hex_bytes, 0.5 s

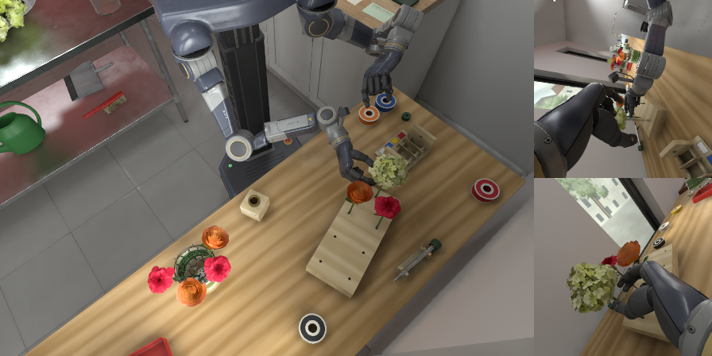R 263 913 489, 85 15 -50, -50 -2 -86, 25, tips 15 27 124, 24 68 125, 6 66 125, -10 40 66, -22 39 59. L 286 830 703, 12 76 -64, 85 25 46, 48, tips 15 -4 125, 15 -90 126, 6 -44 74, -10 -41 66, -21 -39 60. Base. Camera 1938, -5 88 47, 100 6 0

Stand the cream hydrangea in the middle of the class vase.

82380891C800800800C728007E88168017FC80C8008028088017FF80D80080280680080080080080080080B800800800800800800800800800800800800800800800800800800
